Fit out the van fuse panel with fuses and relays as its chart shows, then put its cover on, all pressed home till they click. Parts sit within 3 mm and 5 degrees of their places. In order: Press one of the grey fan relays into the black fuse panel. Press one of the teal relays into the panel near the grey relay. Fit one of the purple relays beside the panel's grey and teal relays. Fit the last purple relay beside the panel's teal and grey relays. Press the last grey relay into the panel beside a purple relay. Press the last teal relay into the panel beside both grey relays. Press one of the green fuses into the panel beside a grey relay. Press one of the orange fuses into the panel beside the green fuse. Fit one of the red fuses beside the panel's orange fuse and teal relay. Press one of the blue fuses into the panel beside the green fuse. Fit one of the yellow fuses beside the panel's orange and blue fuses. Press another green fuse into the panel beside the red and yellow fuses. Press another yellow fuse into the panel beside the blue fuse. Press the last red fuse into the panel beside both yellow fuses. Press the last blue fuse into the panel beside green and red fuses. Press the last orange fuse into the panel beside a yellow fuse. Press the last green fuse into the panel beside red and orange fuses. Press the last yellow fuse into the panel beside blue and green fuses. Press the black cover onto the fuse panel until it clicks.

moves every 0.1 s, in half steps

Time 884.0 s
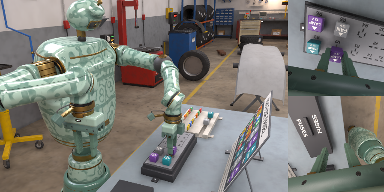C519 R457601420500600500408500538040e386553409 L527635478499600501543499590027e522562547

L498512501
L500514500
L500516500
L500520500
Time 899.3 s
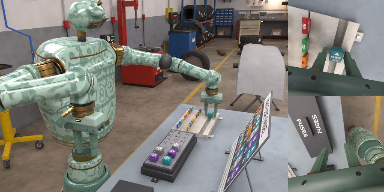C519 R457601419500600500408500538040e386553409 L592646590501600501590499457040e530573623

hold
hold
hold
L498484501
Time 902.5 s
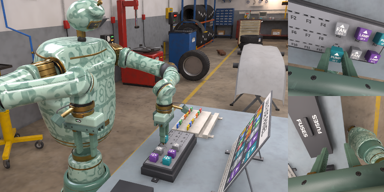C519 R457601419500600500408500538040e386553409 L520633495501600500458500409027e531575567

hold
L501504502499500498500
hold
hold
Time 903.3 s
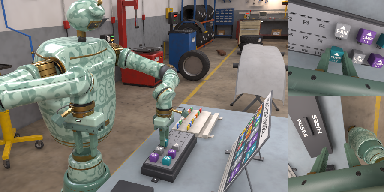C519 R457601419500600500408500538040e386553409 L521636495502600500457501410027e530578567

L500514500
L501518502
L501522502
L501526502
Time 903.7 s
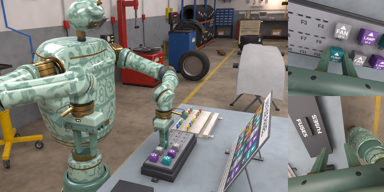C519 R457601420500600500408500538040e386553409 L521639495502600500457501410027e529580567

hold
L501512502
L501504502
L501498502
L501496502
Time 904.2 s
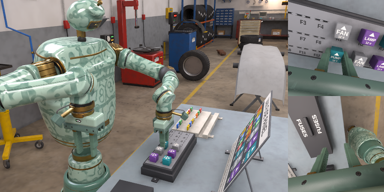C519 R457601419500600500408500538040e386553409 L521639495502600500457501410027e529580567

hold
hold
L498498501500500500500
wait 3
L498498501500500500510
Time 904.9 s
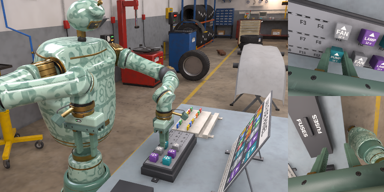C519 R458601419500600500408500538040e386553409 L521639495502600500457500410029e529580567

hold
hold
L501500502
L501490502
L503464505
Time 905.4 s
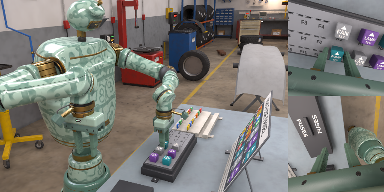C519 R458601419500600500408500538040e386553409 L521637496501600500457501410037e529580567

L505446515500494500500
L514450533502482499500
L520466550502472499500
L522482558501466502500
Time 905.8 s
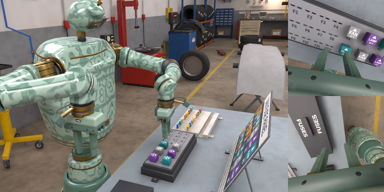C519 R457601419500600500408500538040e386553409 L524628503502600500470501405037e533572573

L521492561501462502485
L522498563500460500500
L522502563500460500500
L523504565501462502500
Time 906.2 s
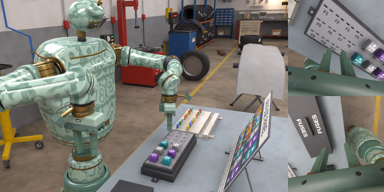C519 R457601419500600500408500538040e386553409 L528628516502600500499500400022e536570586

L522504563503462501500
L522504563502462499500
L522504563500460500500
L524504562500462500500
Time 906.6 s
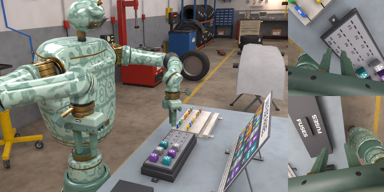C519 R457601419500600500408500538040e386553409 L533629529502600500526500404022e536568599

L524504562501462502500
L524504562501462502500
L521502561502462499500
L521502561502460499500
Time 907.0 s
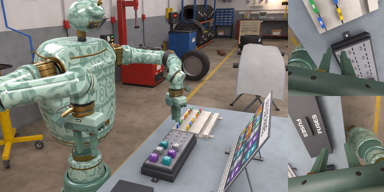C519 R457601419500600500408500538040e386553409 L538630542501600501552500415022e535567611

L522504563500460500500
L522504563500462500500
L522504563500462500500
L522504563500462500500
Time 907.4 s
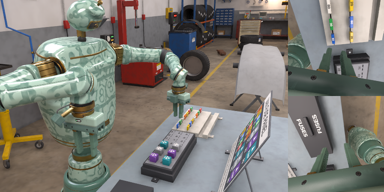C519 R457601419500600500408500538040e386553409 L543631555501600501574500432022e531566623

L523508560501462502500
L522516558501460502500
L518528551500464500500
L511538537502476499500
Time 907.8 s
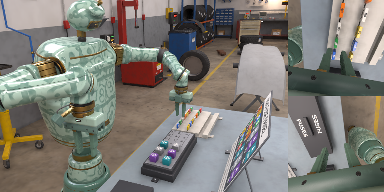C519 R457601419500600500408500538040e386553409 L547635566500600501589500454022e526566633

L506536522502486499500
L504520507
L501506502
hold
hold
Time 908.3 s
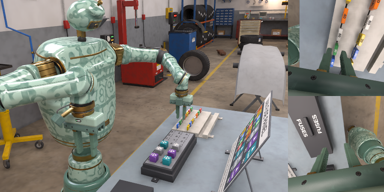C519 R457601419500600500408500538040e386553409 L547639568500600502591500458022e525568634

hold
L498512501
L498524501497502499500
L498530501
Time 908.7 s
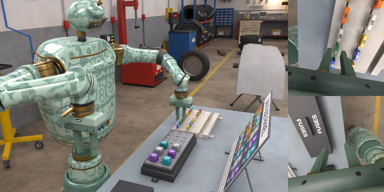C519 R457601419500600500408500538040e386553409 L547643568501600501590500457022e525569634

L499526503
L500518500
L500510500
L500504500
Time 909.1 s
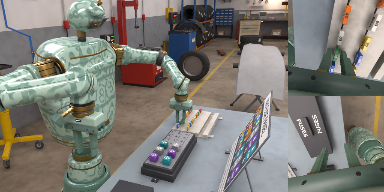C519 R457601419500600500408500538040e386553409 L547646568501600501590500457022e525571633

hold
hold
L498500501500500500478
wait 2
L500498500
hold
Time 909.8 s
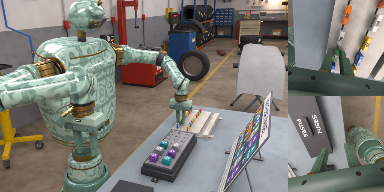C519 R457601419500600500408500538040e386553409 L547646568501600501590500457008e525571633

hold
L500494500
L500472500
L499446498
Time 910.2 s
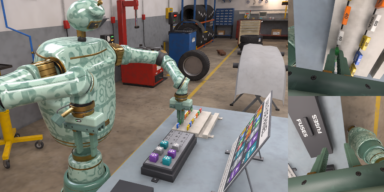C519 R458601419500600500408500538040e386553409 L547644568501600500590500457007e525570634

L498430487
L495426471
L493436445
L491452422
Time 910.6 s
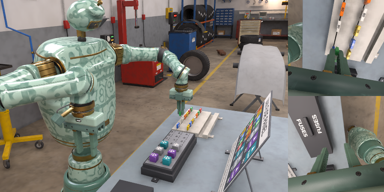C519 R457601420500600500408500538040e386553409 L546630562501600500590499457007e528565631

L490470402
L487484393
L486492386
L486494386
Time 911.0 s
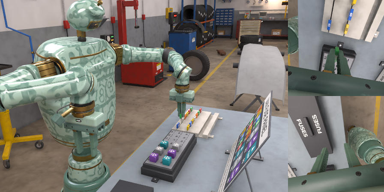C519 R457601419500600500408500538040e386553409 L544625540500600501590500457007e535563611

L487494388
L486494386
L487496388
L487500388
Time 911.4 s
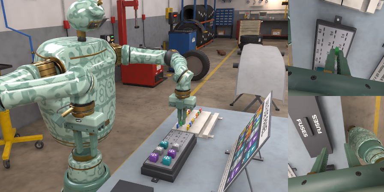C519 R457601419500600500408500538040e386553409 L542624517500600501590500457007e537563588

L490516402
L490532420
L494546452
L498548479
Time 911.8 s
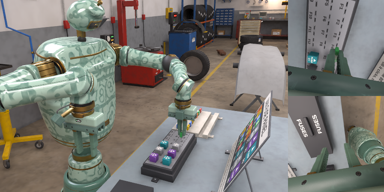C519 R457601419500600500408500538040e386553409 L540630500500600501590500457007e534567571

L500534496
hold
L500502500
hold
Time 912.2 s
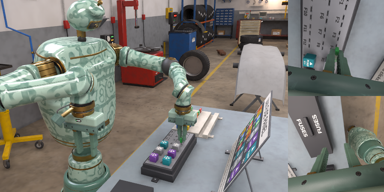C519 R457601419500600500408500538040e386553409 L540634499501600500590499457007e533570570

hold
L499504503502498499500
L499510503
L498514501
